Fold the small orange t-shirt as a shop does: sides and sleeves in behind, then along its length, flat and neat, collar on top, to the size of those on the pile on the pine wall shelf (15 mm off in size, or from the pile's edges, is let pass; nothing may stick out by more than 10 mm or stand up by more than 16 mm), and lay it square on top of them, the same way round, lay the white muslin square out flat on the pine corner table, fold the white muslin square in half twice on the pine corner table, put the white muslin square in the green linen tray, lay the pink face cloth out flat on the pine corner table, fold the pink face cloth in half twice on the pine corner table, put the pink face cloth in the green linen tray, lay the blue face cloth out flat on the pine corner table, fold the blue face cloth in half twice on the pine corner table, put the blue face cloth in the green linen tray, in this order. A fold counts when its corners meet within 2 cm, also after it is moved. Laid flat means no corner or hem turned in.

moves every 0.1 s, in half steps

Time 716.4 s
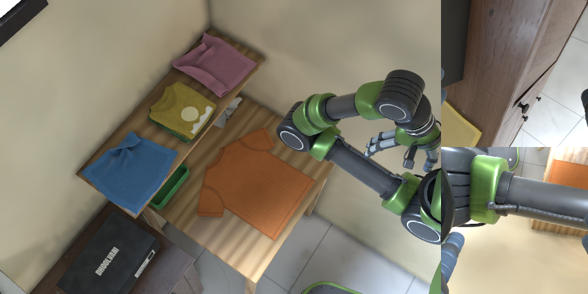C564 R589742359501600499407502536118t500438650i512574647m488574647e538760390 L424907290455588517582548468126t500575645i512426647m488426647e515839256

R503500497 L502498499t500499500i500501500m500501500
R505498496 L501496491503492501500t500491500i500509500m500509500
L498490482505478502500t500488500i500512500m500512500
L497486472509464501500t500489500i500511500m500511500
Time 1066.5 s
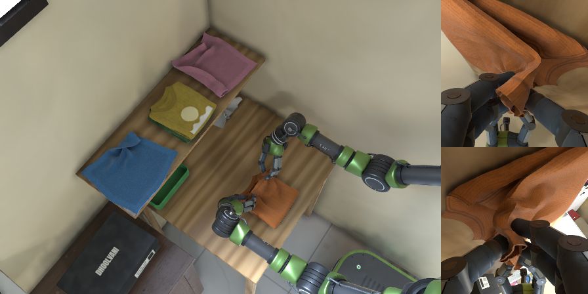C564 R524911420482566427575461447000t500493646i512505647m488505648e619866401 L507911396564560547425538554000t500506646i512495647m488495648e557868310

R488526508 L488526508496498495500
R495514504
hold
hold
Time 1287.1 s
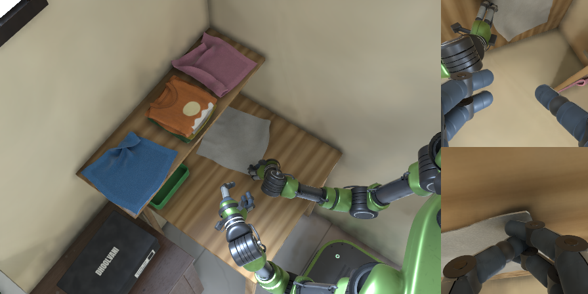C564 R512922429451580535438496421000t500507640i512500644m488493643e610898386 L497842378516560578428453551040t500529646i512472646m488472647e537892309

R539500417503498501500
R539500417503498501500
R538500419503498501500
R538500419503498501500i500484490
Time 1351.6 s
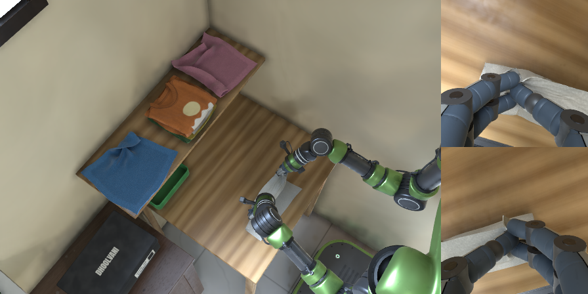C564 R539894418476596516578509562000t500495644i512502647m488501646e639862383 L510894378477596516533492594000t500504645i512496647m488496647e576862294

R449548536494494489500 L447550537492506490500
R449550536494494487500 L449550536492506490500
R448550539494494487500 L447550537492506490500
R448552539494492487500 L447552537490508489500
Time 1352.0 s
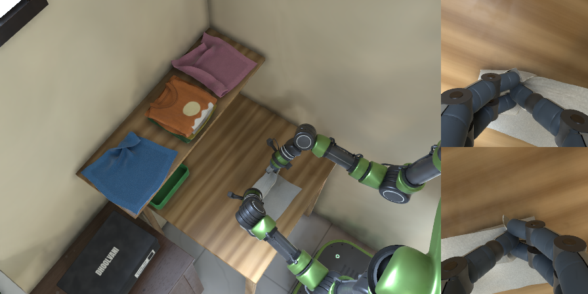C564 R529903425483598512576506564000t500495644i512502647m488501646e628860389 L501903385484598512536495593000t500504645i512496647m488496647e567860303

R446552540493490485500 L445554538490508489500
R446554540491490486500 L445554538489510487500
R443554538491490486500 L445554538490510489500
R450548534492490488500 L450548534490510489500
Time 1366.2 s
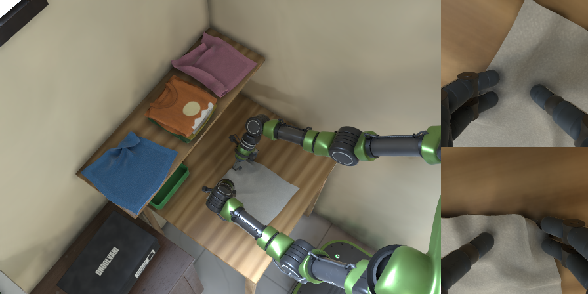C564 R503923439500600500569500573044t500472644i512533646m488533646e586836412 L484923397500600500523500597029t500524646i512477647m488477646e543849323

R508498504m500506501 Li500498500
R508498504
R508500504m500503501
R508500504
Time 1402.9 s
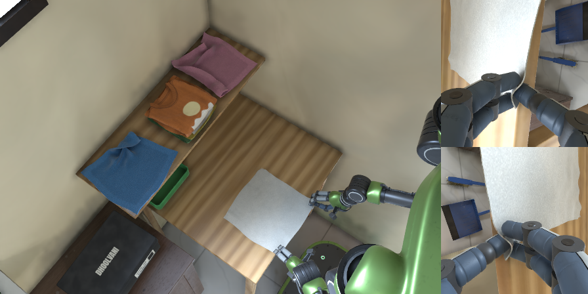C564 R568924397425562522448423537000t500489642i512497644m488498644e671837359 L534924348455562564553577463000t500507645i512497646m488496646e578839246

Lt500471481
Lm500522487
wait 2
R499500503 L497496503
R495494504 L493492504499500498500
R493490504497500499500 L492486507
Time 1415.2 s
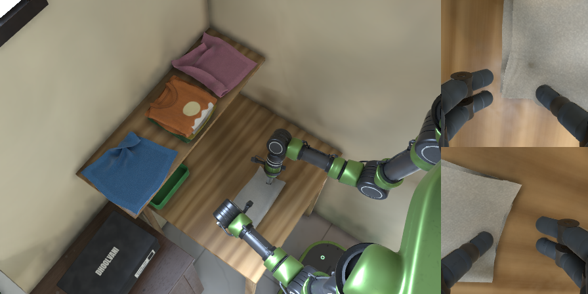C564 R529916427502596527526474593041t500471646i512528646m488528647e609850388 L491915380483588543575540447040t500529645i512472647m488472647e548850304

R509512490497540492500 L507512496499500498500
R508518491498532494500 L505518496499500498500
R506522494499522496500 L505522496
R505522496499514498500 L504522499
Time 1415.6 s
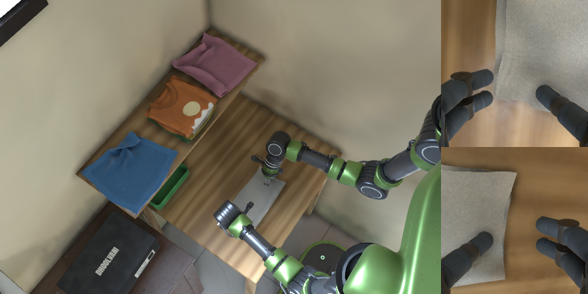C564 R531919426511597524542474587041t500471646i512528646m488528647e609850388 L491918379484589543575539447040t500529645i512472647m488472647e548850304

R503520497 L502520499
hold
R502506499500500500500
R502502499
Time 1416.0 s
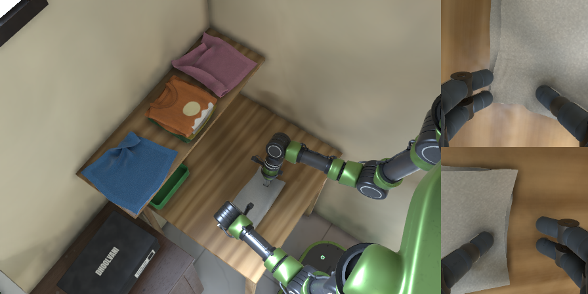C564 R531921425512597523545474586040t500471646i512528646m488528647e608850388 L492920379484589543575539447040t500529645i512472647m488472647e547850304

hold
hold
R496500501500492500500 L510500492500492500500
R493500504503484501500t500499500 L518500485497484499500
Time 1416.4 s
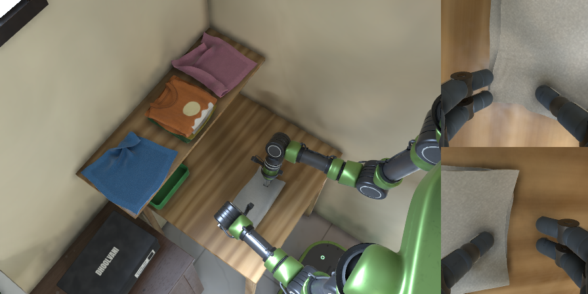C564 R531921426511597523543474587040t500471646i512528646m488528647e608850389 L492920379483589543576539448040t500529645i512472647m488472647e547850304

R487500506504478501500 L525500479497478499500
R484500508505474502500 L528500478497474499500
R481500506505470502500t500499500 L530500477497472499500
R479500507505468502500 L532500476497470499500
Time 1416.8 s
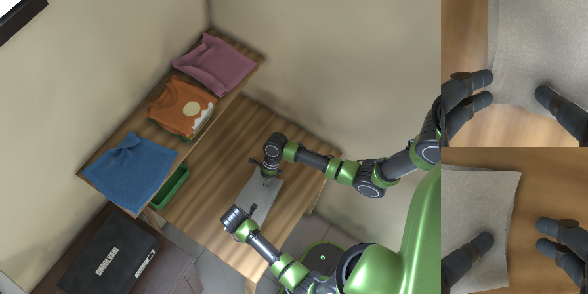C564 R528921427507596527531472591040t500472645i512528646m488528647e606849389 L496921376478590538583538459039t500528645i512472647m488472647e552851300

R479500505505468502500 L534500476499468498500
R475498506506466504500t500498500 L536500475499466498500
R472498503506464504500 L538500476499464496500t500502501
R469498502506462504500 L543500477497464497500
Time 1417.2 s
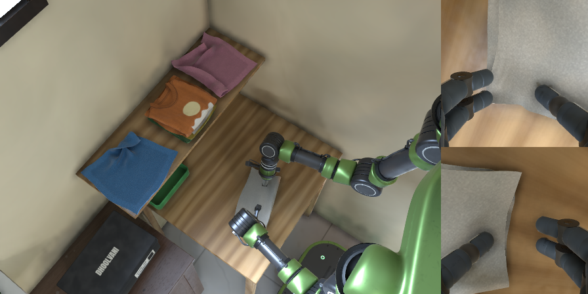C564 R524921428500595530514470594040t500471645i512528646m488528647e603849390 L501921372473590533590536474039t500528645i512472647m488472647e557852295

R468498500506460504500 L545500478497462497500
R464498500506458504500 L548502479497460497500
R463500498506456506500t500498501 L549502481499456496500
R465500495504456507500 L547502482499458496500t500502500
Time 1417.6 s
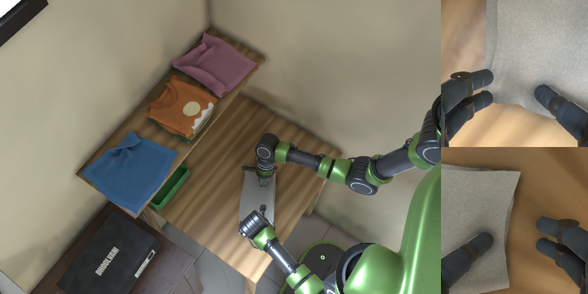C564 R518921428490594532493467594040t500471645i512528646m488528647e600847391 L508921369468591525594534494039t500528646i512472647m488472647e562852289

R473500494504468505500 L536500488499468496500
R484500497 L523500492t500503500
hold
hold
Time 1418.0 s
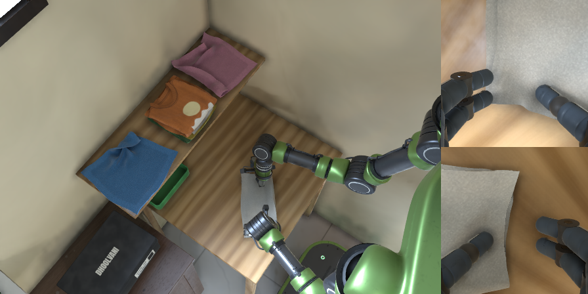C564 R515921427485594531483466593041t500471645i512528646m488528647e598847392 L512921367467592521594533504040t500529645i512472647m488472647e564852286

hold
R502500499500500500500
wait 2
R490500495503486501500 L516500497500486500500
R478500491504470505500 L532500493499472498500
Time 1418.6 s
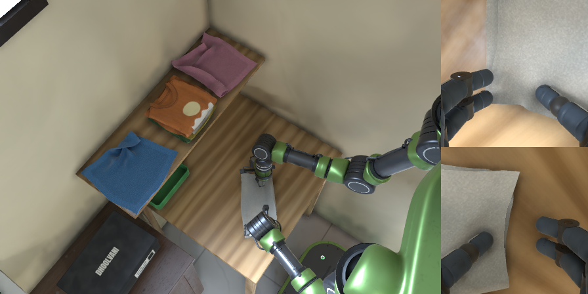C564 R514921427484594531481466592041t500471646i512528646m488528647e598847392 L512921367467592520594533506040t500529645i512472647m488472647e564852286

R466500486504458507500 L546502493499460496500
R463500483503454508500 L552502493499454496500
R461500479503452508500 L554502497499454496500
R463500477503454508500 L552502499499454496500
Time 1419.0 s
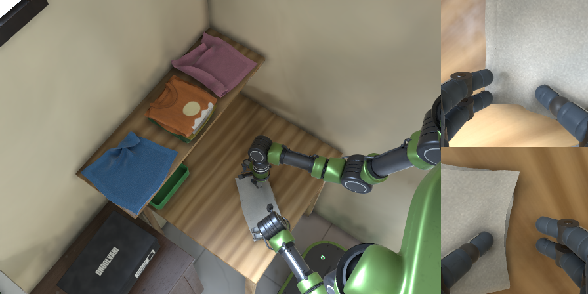C564 R508920425473592527459463584040t500471646i512528646m488528647e595846392 L520921366464593510590531529040t500529645i512472647m488472647e566851281

R466500476503454508500 L551502502501456496500
R468500473503456508500 L549502502501456496500
R471500472503456508500 L547500503501458496500
R473500471501458508500 L546500505501460496500t500503501
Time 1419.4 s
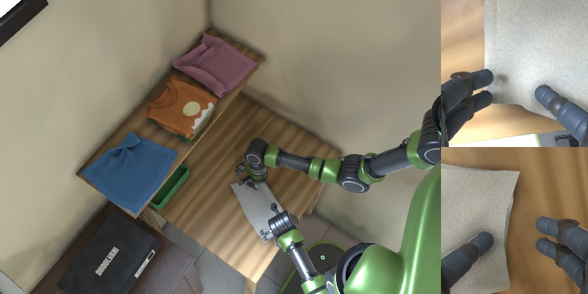C564 R503920421465591521444461573040t500471646i512528646m488528647e592845392 L527921366465594503583530547039t500529645i512472647m488472647e566851278

R477500470501462508500 L542500507501464496500
R479500469500464506500 L541502507501466496500
R483500470500466506500 L537502509501468497500
R485500469500468506500 L534502507501470497500
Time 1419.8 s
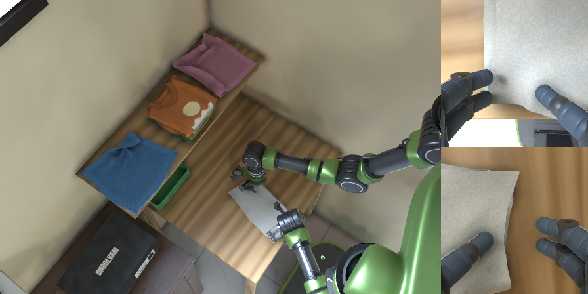C564 R499920416457590513430459559040t500471646i512528646m488528647e591844392 L534921368467594496572528564040t500529646i512472647m488472647e565851277

R488500470500470506500 L534502507501470497500
R488500472500472506500 L532502506501472497500
R491500473499474504500 L530502507501476497500
R494500477499478504500 L525502504501480497500
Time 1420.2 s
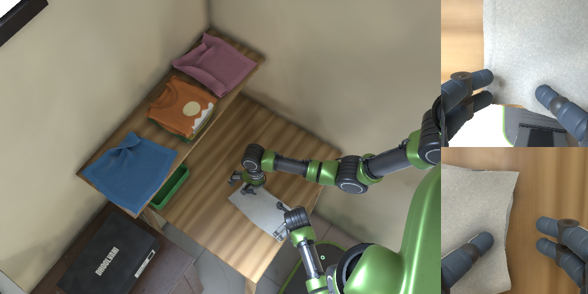C564 R497920411453588506423457548040t500471646i512528646m488528647e590844391 L539921369470595492562526574040t500529646i512472647m488472647e564851277

R500500481 L520502502
R506500487 L514500497
R509500490 L511500494
R510500492 L510500492
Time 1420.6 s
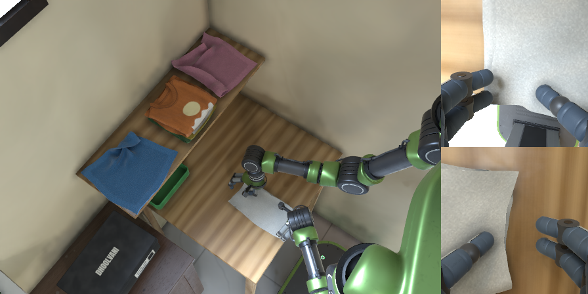C564 R498920409452588503422456544040t500471646i512528646m488528647e591844390 L541921369471595491559525577041t500530646i512472647m488472647e564851277

L506502494498500501500
R505500496500500500500
Rt500497500
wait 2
R501500496500498500500 L503502497500498500500
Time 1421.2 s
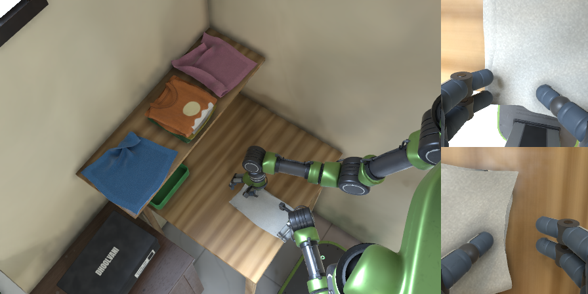C564 R498920409453588503422456544041t500471645i512528646m488528647e592845390 L541921368471595490559526577041t500530646i512472647m488472647e564851276

R499500490500496500500 L505502496500496500500t500501500
R497500486500494500500 L507502496500494500500
R497500484500492500500 L507502496498494501500
R497500484500492500500 L506500494498492501500
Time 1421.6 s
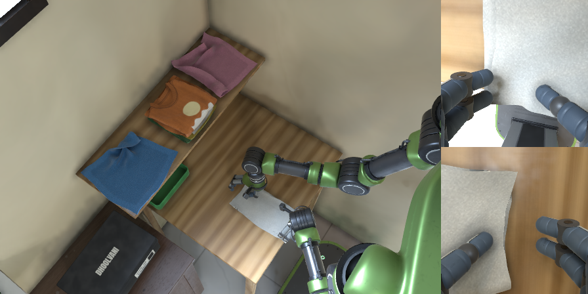C564 R498920408453588502421456542041t500470645i512528646m488528647e591845390 L542921368471595490557525578040t500529645i512472647m488472647e564851276

R497500484500492500500t500498501 L506500494
R498500488
R499500492 L503502497500498500500
Rt500498501
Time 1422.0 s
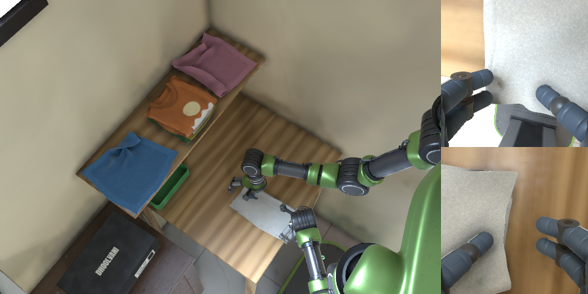C564 R497920405453588500419457539040t500471646i512528646m488528647e591845390 L543921367472595489554526580040t500529645i512472647m488472647e563850275

hold
hold
R499490498t500495501i500502501m500503500 L502490499t500504501i500498500m500498500
R499480498 L502480499
R500470500t500495500m500502500 L500470500
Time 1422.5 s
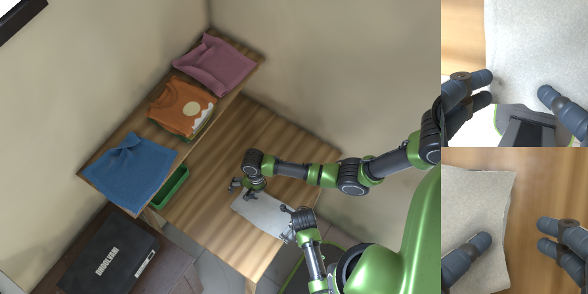C564 R497919405453588500419457539045t500468646i512530647m488530647e591845389 L543920367472595489554526580044t500532646i512471647m488471647e563850275

R506466500501500502500t500499499i500501500 L499466498501502502500t500501500
R535470497499500504500t500501499 L498470488502512506500t500499499
R566480495501500508500 L499478477504522511500
R591486494499500511500t500501500 L497484467505532515500
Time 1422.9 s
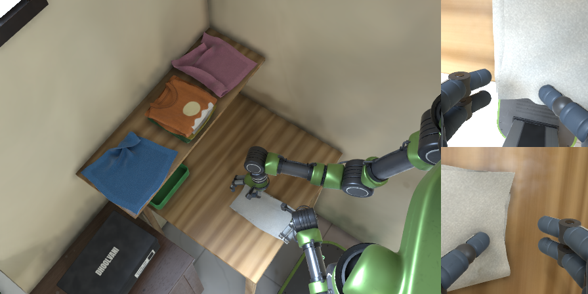C564 R501915405451587500420455539046t500467646i512530647m488530647e596847388 L542916366469595491557526578045t500532646i512470647m488470647e564850272

R601488493499498511500t500501500 L496488463503536516500
R606490494499498511500 L496488463504538518500
R606492494499498511500 L494488464506538517500
R606492494499498511500 L494490464506538517500
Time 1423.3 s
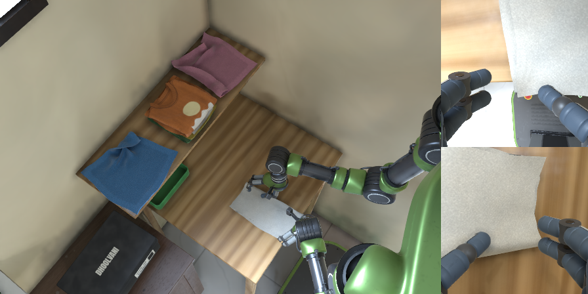C564 R517913404446584499422451538045t500468646i512531647m488530647e614851384 L542914360460592500569530566044t500532645i512470647m488470647e565848264

R605492492499500511500 L493490462506538517500
R604492488499500511500 L496492463506538517500
R600494485499500511500 L499492466506538517500
R592498477500498513500 L504496473506540517500
